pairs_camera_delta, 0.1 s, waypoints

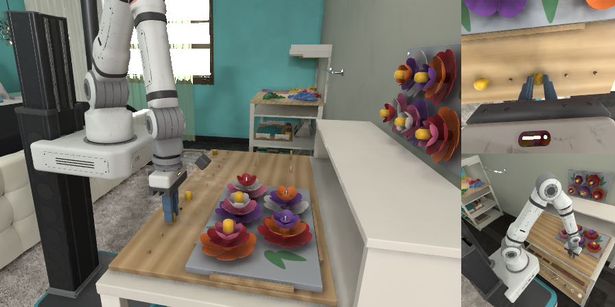R -143 146 680, -1 95 31, -20 30 -93, 19. Base. Camera 1148, 1 -95 -32

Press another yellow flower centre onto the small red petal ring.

position x=+1 y=-28 z=-10 rotation rx=-0.3 ry=-0.4 rz=-0.1 grip=-10
